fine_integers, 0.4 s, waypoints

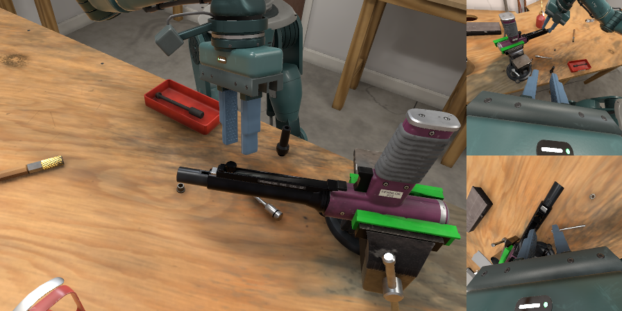R 563 -398 181, 34 -11 -94, -94 -12 -32, 32. L 538 -12 320, 5 -84 -54, -100 -5 -1, 24. Base. Camera 869 -603 514, -60 39 -70, 49 87 6
56316,-39824,18140,-21939,19771,-4890,3237,53803,-1215,31990,16626,-15880,9150,2437,0,0,0

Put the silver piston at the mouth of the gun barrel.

54217,-37393,13859,-28153,9172,-6885,4037,53789,-1228,31992,16635,-15884,9153,2437,-2,0,0
